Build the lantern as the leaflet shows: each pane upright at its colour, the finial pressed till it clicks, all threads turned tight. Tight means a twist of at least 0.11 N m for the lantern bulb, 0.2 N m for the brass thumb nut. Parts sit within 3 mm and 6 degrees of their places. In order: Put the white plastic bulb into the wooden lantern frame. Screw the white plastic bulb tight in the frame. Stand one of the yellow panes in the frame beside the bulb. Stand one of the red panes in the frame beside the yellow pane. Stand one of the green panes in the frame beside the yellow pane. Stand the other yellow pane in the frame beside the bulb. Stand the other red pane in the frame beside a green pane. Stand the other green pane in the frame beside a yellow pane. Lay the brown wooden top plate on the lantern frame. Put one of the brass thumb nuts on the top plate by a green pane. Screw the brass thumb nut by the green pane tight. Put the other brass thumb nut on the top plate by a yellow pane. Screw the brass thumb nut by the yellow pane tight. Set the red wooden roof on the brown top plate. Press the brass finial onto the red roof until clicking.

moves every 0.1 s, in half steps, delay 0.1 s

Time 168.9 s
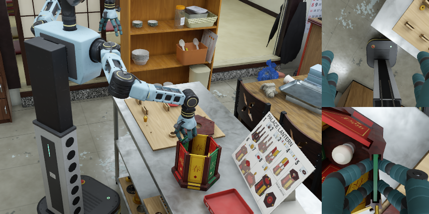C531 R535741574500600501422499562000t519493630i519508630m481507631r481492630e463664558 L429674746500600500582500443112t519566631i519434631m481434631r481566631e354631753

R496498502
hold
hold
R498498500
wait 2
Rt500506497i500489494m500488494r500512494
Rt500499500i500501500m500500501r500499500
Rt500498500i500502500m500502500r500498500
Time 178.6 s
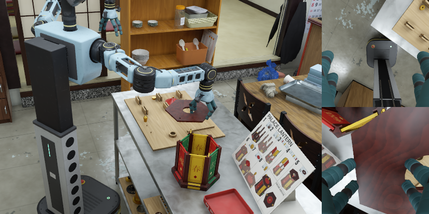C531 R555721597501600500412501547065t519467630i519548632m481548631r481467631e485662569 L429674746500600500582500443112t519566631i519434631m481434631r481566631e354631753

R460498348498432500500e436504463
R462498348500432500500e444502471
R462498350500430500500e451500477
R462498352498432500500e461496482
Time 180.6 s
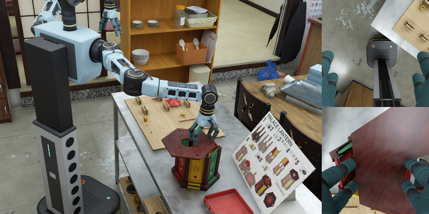C531 R554724556500600500406500465065t519467630i519548632m481548631r481467631e476663563 L429674746500600500582500443112t519566631i519434631m481434631r481566631e354631753

R570500574
R551510557
R532520536
R513518517
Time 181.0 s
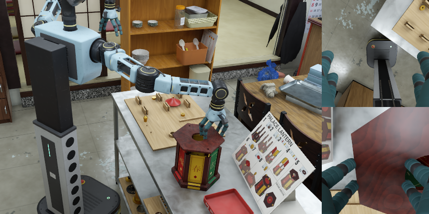C531 R565726567500600500406500465065t519467630i519548632m481548631r481467631e488663571 L429674746500600500582500443112t519566631i519434631m481434631r481566631e354631753

hold
hold
hold
hold
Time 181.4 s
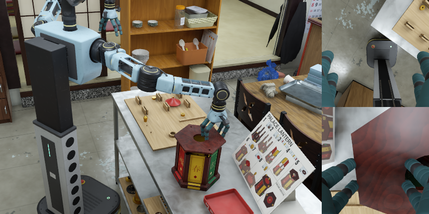C531 R567728568500600500406500465065t519467630i519548632m481548631r481467631e490663573 L429674746500600500582500443112t519566631i519434631m481434631r481566631e353631753

hold
hold
R496496500500500502500
hold
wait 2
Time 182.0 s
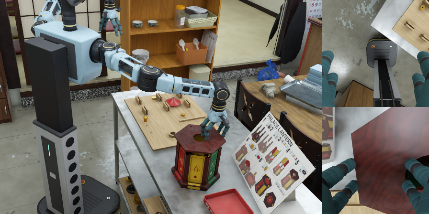C531 R567728569500600500406500465065t519467630i519548632m481548631r481467631e490663573 L429674746500600500582500443112t519566631i519434631m481434631r481566631e354631753

R496498500
R496502500
R496506498
R496510498500502500500
R496510498
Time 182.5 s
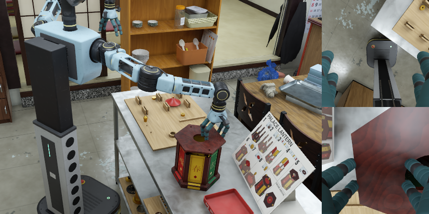C531 R567729569500600500406500465065t519467630i519548632m481548631r481467631e491663573 L429674746500600500582500443112t519566631i519434631m481434631r481566631e354631753

R496512498
R496510500
R496512500
R496512500
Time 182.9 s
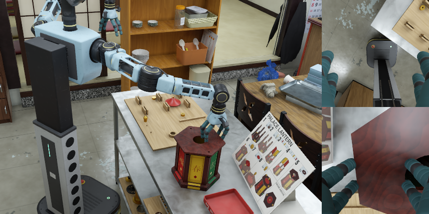C531 R567731568500600500406500465065t519467630i519548632m481548631r481467631e491664573 L429674746500600500582500443112t519566631i519434631m481434631r481566631e354631753

R496512500
R496510500
R496510500
R496510500
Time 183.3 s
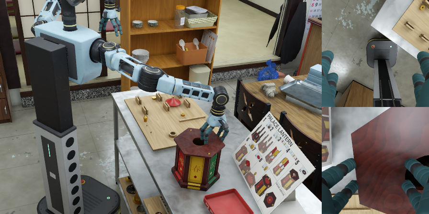C531 R567734568500600500406500466065t519467630i519548632m481548631r481467631e491664574 L429674746500600500582500443112t519566631i519434631m481434631r481566631e354631753

R496508500
R498504500
hold
hold
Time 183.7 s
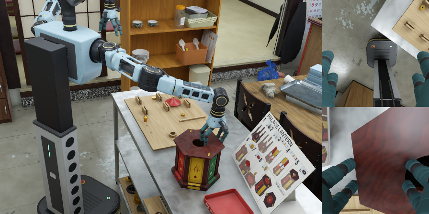C531 R567735568499600500406499465065t519467630i519548632m481548631r481467631e492664574 L429674746500600500582500443112t519566631i519434631m481434631r481566631e354631753

hold
R498500500500500498500t500512498i500477499m500475499r500523494
Rt500504500i500492501m500492501r500508499
Rt500499500i500501500m500501500r500499500
Rt500497500i500503500m500503500r500497500
